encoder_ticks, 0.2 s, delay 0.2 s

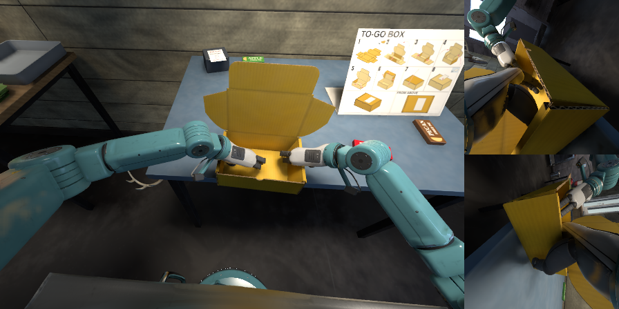R joints 23 35 -24 109 56 -58 -71, 511 -177 826, 58 -2 -82, 5 100 1, 20, tips 16 34 122, 21 70 125, 4 68 125. L joints 63 28 -79 99 57 -43 -32, 482 -11 817, 40 -7 -92, 7 100 -4, 73, tips 11 -3 123, 20 -91 125, 4 -90 125. Torso joints 279. Base. Head 4 54. Camera 150 6 1325, 59 4 -81, 7 -100 0
2314,2449,1776,3288,2690,1383,1243,20,16,34,122,21,70,125,4,68,125,2767,2364,1146,3175,2696,1558,1682,73,11,-3,123,20,-91,125,4,-90,125,279,0,0,2048,2094,2662

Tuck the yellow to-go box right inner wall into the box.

2316,2450,1776,3284,2689,1381,1242,0,18,55,115,20,50,120,4,59,123,2761,2362,1141,3159,2706,1568,1667,71,15,-4,124,21,-90,126,4,-90,125,279,0,0,2048,2095,2662
